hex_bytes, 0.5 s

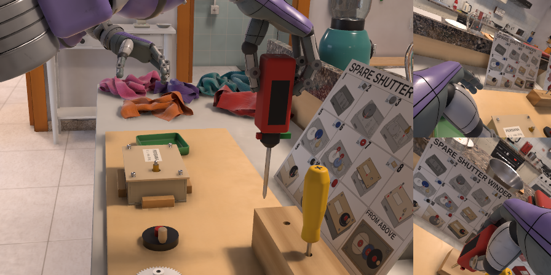R 102 161 696, -3 100 0, 98 3 20, 36, tips 15 21 124, 21 71 126, 4 71 125, -12 71 122. L -140 247 1130, 16 54 -82, -98 1 -19, 85, tips 15 3 125, 21 -97 125, 4 -97 126, -13 -97 122. Base. Camera 445, 1 33 94, 100 -3 0

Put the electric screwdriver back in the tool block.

6888F78CF800800800C968008008008008008008008008008008008008008008008008008001E8800800800800800800800800800800800800800800800
